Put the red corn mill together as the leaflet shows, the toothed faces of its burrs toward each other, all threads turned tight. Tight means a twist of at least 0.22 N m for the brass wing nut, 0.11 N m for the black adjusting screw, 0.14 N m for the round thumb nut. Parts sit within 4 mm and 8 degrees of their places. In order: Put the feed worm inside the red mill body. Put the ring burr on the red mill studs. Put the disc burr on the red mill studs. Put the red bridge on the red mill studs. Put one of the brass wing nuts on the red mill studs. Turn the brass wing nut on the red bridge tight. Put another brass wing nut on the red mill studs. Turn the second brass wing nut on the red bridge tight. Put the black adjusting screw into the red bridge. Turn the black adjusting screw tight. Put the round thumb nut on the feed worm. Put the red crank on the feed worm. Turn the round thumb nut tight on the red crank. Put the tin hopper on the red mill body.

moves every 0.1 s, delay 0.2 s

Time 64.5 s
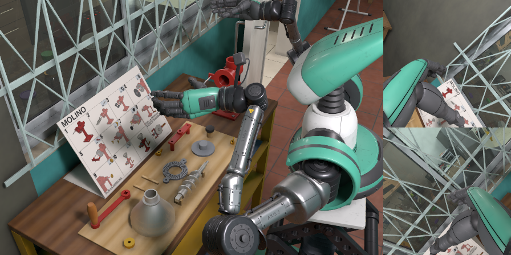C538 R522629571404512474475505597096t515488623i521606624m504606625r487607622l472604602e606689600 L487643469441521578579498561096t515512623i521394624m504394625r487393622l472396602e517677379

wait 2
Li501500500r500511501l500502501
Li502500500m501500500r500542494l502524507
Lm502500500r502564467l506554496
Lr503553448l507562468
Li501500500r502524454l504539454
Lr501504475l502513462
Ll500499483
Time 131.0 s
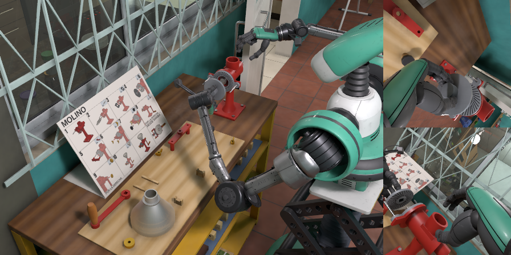C538 R551684602439579497421439496050t515515624i524579625m506580625r490540566l479539559e680685606 L520709569551501586529406484024t515474624i524435626m506435625r490457556l478458550e530728455

L506498506493498486500
L506498506493498486500
L505498505493499487500
L504498505494499489500
L504499504495499491500
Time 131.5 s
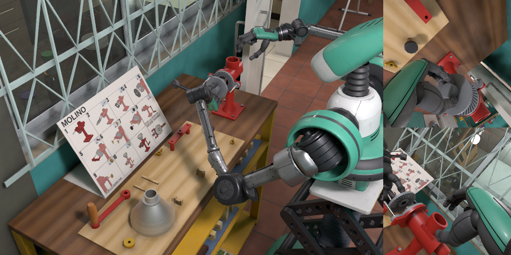C538 R551684602439579497421439496050t515515624i524579625m506580625r490540566l479539559e680685606 L522709572549501587508400496024t516474624i524435626m506435625r490457556l478458550e529726462

L504498503496499493500
L502498502498499496500t502479494i498513496
hold
hold
hold
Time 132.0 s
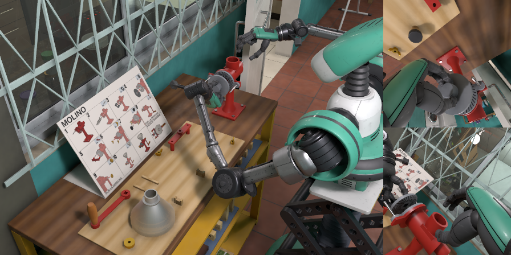C538 R551684602439579497421439496050t515515624i524579625m506580625r490540566l479539559e680685606 L523709574547501588496400504024t516474624i524435626m506435625r490457556l478458550e528725465

L502500501501502499500
L503500503501503499500
L503500504
L503499505
L503499504
L503498504t501480494
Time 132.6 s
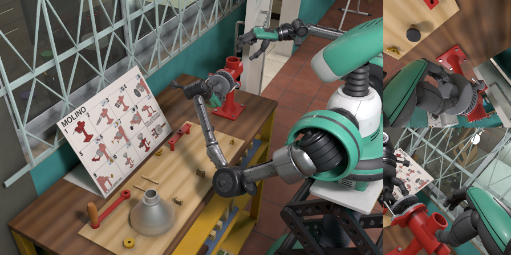C538 R551684602439579497421439496050t515515624i524579625m506580625r490540566l479539559e680685606 L524709576549500587495400503024t516474624i524435626m506435625r490457556l478458550e529725467

L503498504
L503499504
L502499502
hold
hold
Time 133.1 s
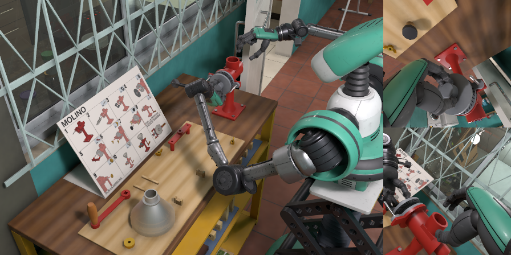C538 R551684602439579497421439496050t515515624i524579625m506580625r490540566l479539559e680685606 L525709578549500587495400503024t515474624i523435626m506435625r490457556l478458550e529725468

L503499505
L506499509
L506499510
L504499507
hold
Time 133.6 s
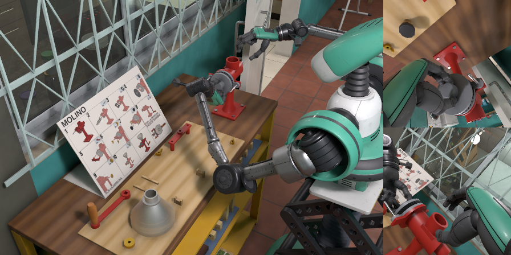C538 R551684602439579497421439496050t515515624i524579625m506580625r490540566l479539559e680685606 L527709580549500587495400503024t515474624i523435626m506435625r490457556l478458550e530725470

L502499501
hold
hold
L501499500500501500500t501485496i499510497m500507498
Lt500495499i500503499m500503499
Lt500501500i500499500m500499500
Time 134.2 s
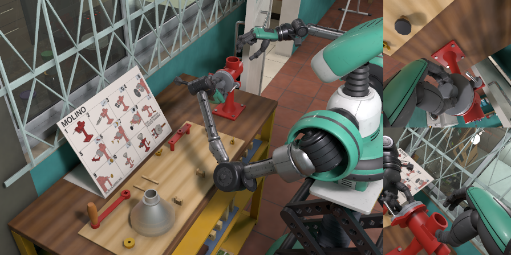C538 R551684602439579497421439496050t515515624i524579625m506580625r490540566l479539559e680685606 L527709581549500587495400503024t515474624i523435626m506435625r490457556l478458550e530724471

Lt500501500i500499500m500499500
Lt500502500i499498500m500498500
Lt500502500i499498500m500498500
Lt500505500i499493500m500495500r500501501l500501501
Lt500510500i500487499m500488500r500500503l501503503
Lt500508500i500486499m501487500r500501504l500501504
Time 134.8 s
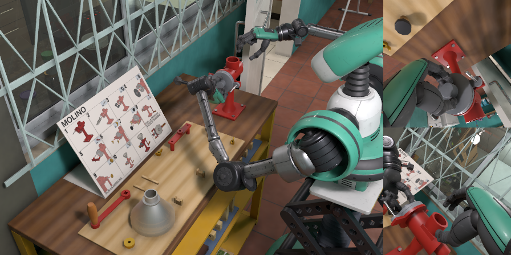C538 R551684602439579497421439496050t515515624i524579625m506580625r490540566l479539559e680685606 L527709581550500587495400503034t515479625i523430626m506430625r490457557l478459551e530724471

Lt500505500i501489499m501488499r500501503l501502504
Lt500501500i500499500m501492499r500502506l500501505
Li500503501
L499500499m500502501r500501504l500500503
L494500490t501492499i500502500m500503501
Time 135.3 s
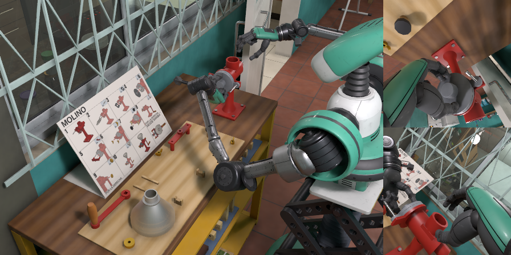C538 R551684602439579497421439496050t515515624i524579625m506580625r490540566l479539559e680685606 L527709581550500587495400503052t515485625i523419625m507416624r490459564l478461557e530724471

L488499480t501482497i500506499m499508500r500500499l501499499
L483499472501500501500t502473494i499511498m499512498r500500497l501499497e494501477
L482499471501501502500t499507501i500499500m500502500r500500501l501500501
L485500476502505506500l500500502
L488499481504510510500t499519503r500500502l500500502
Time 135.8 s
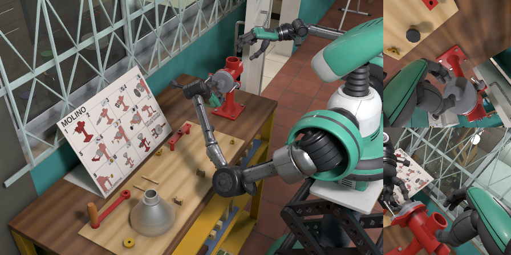C538 R551684602439579497421438496050t515515624i524579625m506580625r490540566l479539559e680685606 L521709572550500586497400502023t516466621i523428624m506426624r490460563l479460557e528725463

L489500484505512513500r500500501l500500501
L489500485505513514500
L489500485505512515500
L490499485505512515500
L490499485504511516500
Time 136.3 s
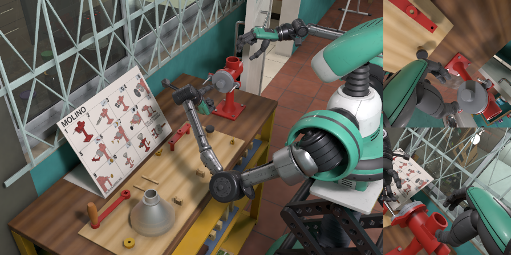C538 R551684602439579497421439496050t515515624i524579625m506580625r490540566l479539559e680685606 L516709562567507574520402491047t515484624i523421625m506422625r490460566l479461559e525722458

L491500486504510516500
L491501487504510517500
L492501487503510517500
L491500487503509518500
L491500488502508518500
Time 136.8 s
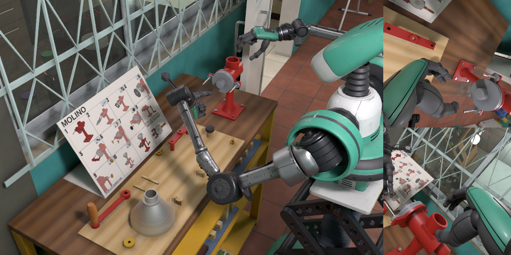C538 R551684602439579497421438496050t515515624i524579625m506580625r490540566l479539559e680685606 L511710555575521563542411480047t515484624i523421625m506422625r490460566l479461559e523719454

L490500489502508518500
L490501490501508518500
L489501492500507519500
L488501493499507519500
L487501495498506519500
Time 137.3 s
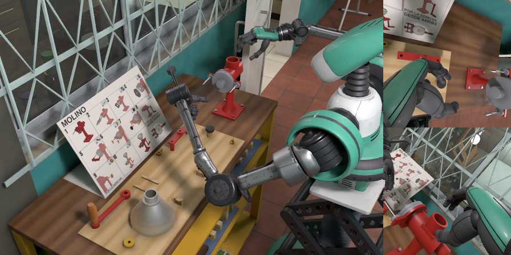C538 R551684602439579497421439496050t515515624i524579625m506580625r490540566l479539559e680685606 L506712549572546552566432469047t515484624i523421625m506422625r490460566l479461559e521716450

L487501497497506518500
L487501499496506518500
L487501500495505519500
L487502500494505519500
L488502501494505518500
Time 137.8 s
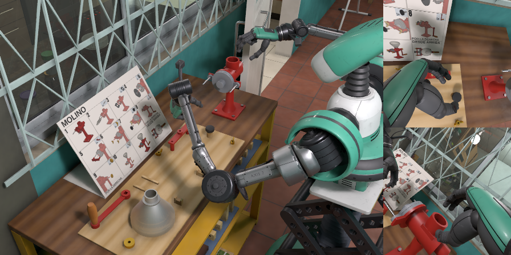C538 R551684602439579497421439496050t515515624i524579625m506580625r490540566l479539559e680685606 L498714548558570542581454465048t515484624i523421625m506422625r490460566l479461559e518712449

L488504502493505517500
L489506502492505517500
L490507503492505518500
L492509503491505517500
L493510503491506517500
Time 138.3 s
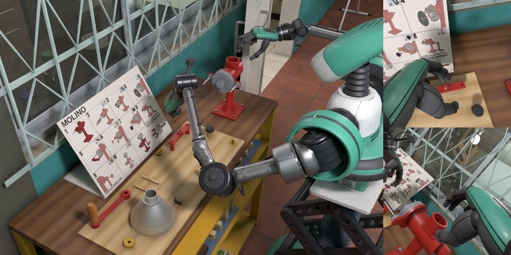C538 R551684602439579497421439496050t515515624i524579625m506580625r490540566l479539559e680685606 L492717548539588528588473461048t515484624i523421625m506422625r490460566l479461559e516707451

L494513503490506516500
L496514503490506516500
L498516503489506515500
L499515502490506514500
L500514502492505511500
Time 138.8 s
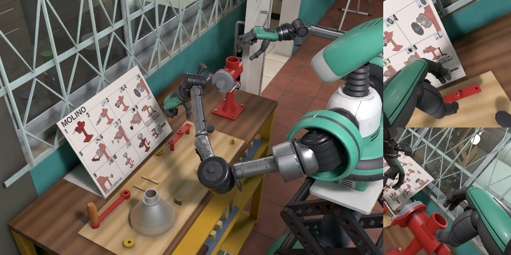C538 R551684602439579497421439496050t515515624i524579625m506580625r490540566l479539559e680685606 L488724549514599509589491455048t515484624i523421625m506422625r490460566l479461559e516706454

L500515501494504508500
L501515501495503506500
L500510500
hold
hold
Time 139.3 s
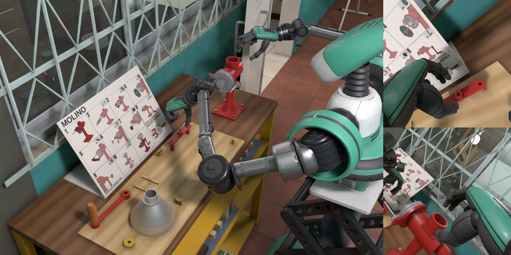C538 R551684602439579497421439496050t515515624i524579625m506580625r490540566l479539559e680685606 L488731549501600498586499450048t515484624i523421625m506422625r490460566l479461559e516707455

hold
L500509500
L500518500
L501522500e502506494
L500519500501500501500
L500515500
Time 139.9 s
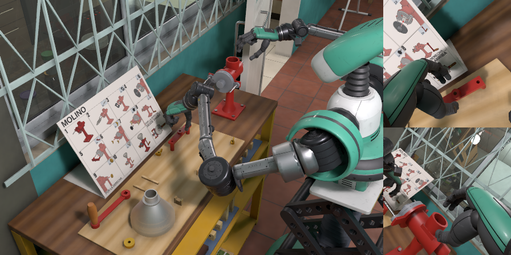C538 R551684602439579497421439496050t515515624i524579625m506580625r490540566l479539559e680685606 L488737549501600499586498450048t515484624i523421625m506422625r490460566l479461559e517709454

L501512499
L501510499
L500508500
hold
hold
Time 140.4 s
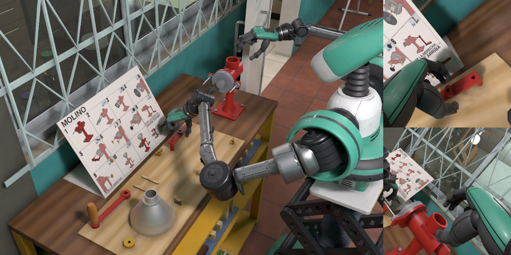C538 R551684602439579497421438496050t515515624i524579625m506580625r490540566l479539559e680685606 L488743549500600499586500450048t515484624i523421625m506422625r490460566l479461559e518711453

L500500500
hold
Lt500496500i500503500m500502500
Lt500494500i500505500m500505500
hold
Lt500496500i500505500m500505500
Lt500496500i500505500m500505500
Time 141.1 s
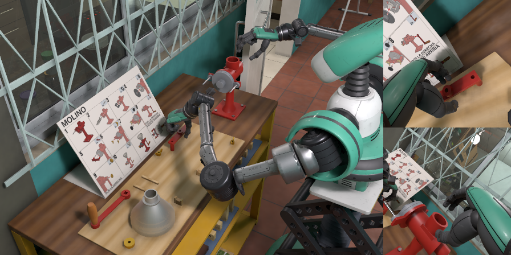C538 R551684602439579497421439496050t515515624i524579625m506580625r490540566l479539559e680685606 L487744549500600500586500450038t515479624i523426625m506426625r490460566l479461559e518711453

Li500505500
Lt500496500i500505500m500505500
Lt500496500i500505500m500505500
Lt500496500i500505500
Lt500496500i500505500m500505500
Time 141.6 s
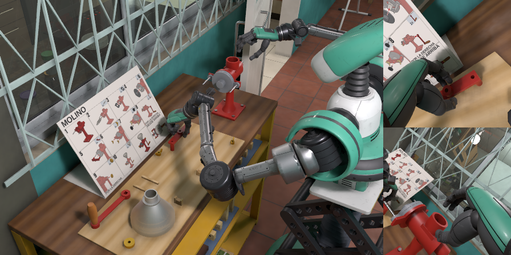C538 R551684602439579497421439496050t515515624i524579625m506580625r490540566l479539559e680685606 L487744549500600500586500450025t515474624i523434625m506434625r490460566l479461559e518711453

Lt500501500i500505500m500505500
Li500503500
Lt500491498i500504499m500503499
Lt502473492i499510497m499508496r500500498l500500498
Lt504460483i498516493m499515492r500500497
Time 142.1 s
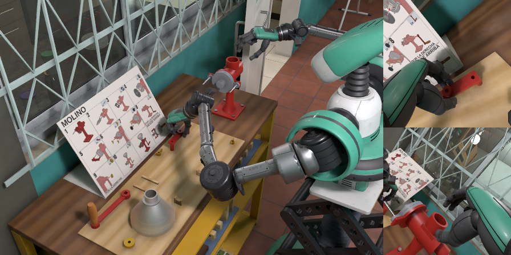C538 R551684602439579497421439496050t515515624i524579625m506580625r490540566l479539559e680685606 L487744549500600500586500450020t515473624i524438626m506437625r490460566l479461559e518711453

Lt505460481i497520492m499518491l501500497
Lt505459480i496522491m499520490r500500497
Lr500500497l501499498
Lt505460480l500500498
Lr500500497l500500498
Ll500500498
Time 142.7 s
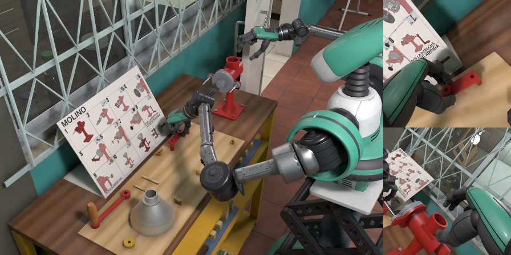C538 R551684602439579497421438496050t515515624i524579625m506580625r490540566l479539559e680685606 L488744549500600500586500450017t515470624i522438625m506438625r490460560l479461555e518711453

hold
L500496499r500499497l500499498
L499491499
L499485500
L498481499501499498500
L495478495505498494500r499499499l500499499
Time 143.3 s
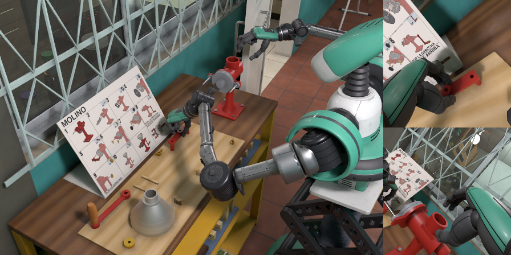C538 R551684602439579497421439496050t515515624i524579625m506580625r490540566l479539559e680685606 L487741549500600499586500450017t515470624i522437626m506437625r490459557l479459552e517710453

L491478491508496490500
L487481486510495487500
L485484483511495485500
L487486482511495484500
L492486484510495483500
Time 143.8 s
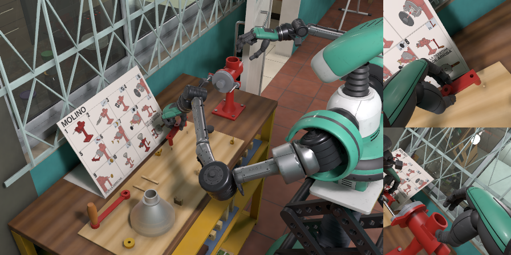C538 R551684602439579497421439496050t515515624i524579625m506580625r490540566l479539559e680685606 L483732545518598513589490455017t515470624i522437626m505437625r490458556l478458551e517709448

L499485487509495483500e500497488
L504485490508495482500e500497491
L507486494507495482500
L509487497506494482500
L511488499504494482500t504461481r500499500
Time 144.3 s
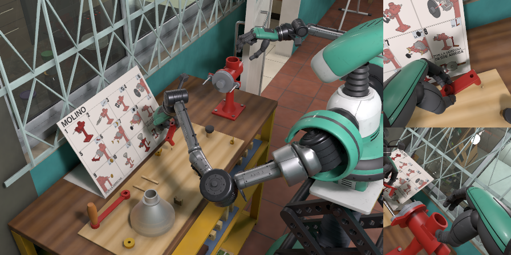C538 R551684602439579497421438496050t515515624i524579625m506580625r490540566l479539559e680685606 L484725540544585530586469460017t515470624i522437626m505437625r490458556l478458551e517708443

L511489500503493481500
L511490501503493481500
L511491501502492482500
L511492502502492482500
L511493502501492482500
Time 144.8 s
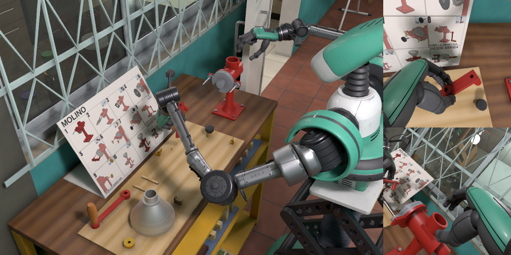C538 R551684602439579497421439496050t515515624i524579625m506580625r490540566l479539559e680685606 L490719540564565541577445468017t514470624i522437626m505437625r490457556l478458551e517709444

L511493503500492482500
L511493503500491482500
L511494504500490482500
L511495504499490483500
L511495505499490483500
